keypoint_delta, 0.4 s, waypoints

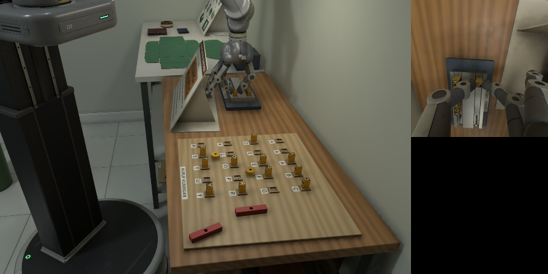R 110 481 1117, 1 100 0, -100 1 -9, 9, tips 0 -19 175, 30 106 171, 0 14 177, -30 95 176. Base. Camera 1372, 0 53 85, 100 0 0

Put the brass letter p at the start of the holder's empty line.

R500502499491499500509499501t500510496i500501500m500484493r500500500 B500500500
